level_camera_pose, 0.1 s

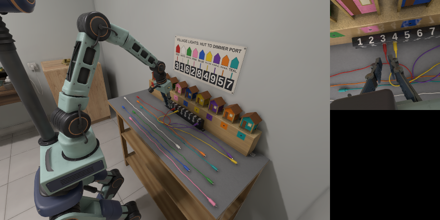R 35 502 884, 25 94 23, 71 -1 -71, 21. Base. Camera 598, 1 53 85, 100 -2 0
R509625471525594523571499429021 B500500500

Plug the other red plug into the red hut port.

R501620472521594527580499440021
